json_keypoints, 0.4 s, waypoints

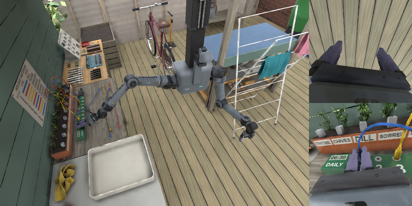R 245 -1043 860, 25 -96 -14, -97 -25 0, 11. L 495 392 442, 0 0 -100, 0 100 0, 94. Base. Camera 1200 -511 1976, -67 8 -74, 20 98 -9
{"right": {"points": [215.9, -927.4, 876.5, 260.6, -1038.6, 859.6, 230.1, -1046.4, 859.6]}, "left": {"points": [494.8, 392.0, 561.6, 494.8, 449.1, 441.6, 494.8, 335.1, 441.6]}, "base": [0.0, 0.0, 0.000]}

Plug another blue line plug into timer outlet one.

{"right": {"points": [214.6, -927.6, 875.9, 265.1, -1037.1, 857.7, 222.5, -1048.0, 857.7]}, "left": {"points": [494.4, 391.9, 561.8, 494.4, 448.9, 441.8, 494.4, 334.9, 441.8]}}
